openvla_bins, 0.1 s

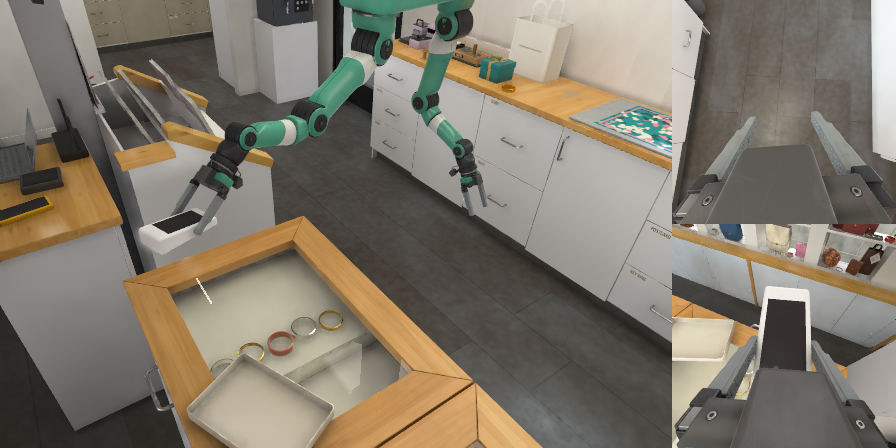R -344 -2 1081, -48 86 -18, -81 -36 47, 75. L 555 -62 1827, 32 92 24, -74 40 -55, 80. Base. Camera 1817, 1 -80 -59

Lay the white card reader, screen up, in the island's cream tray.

128 128 128 128 128 128 206 128 128 128 128 128 128 255 151 123 129
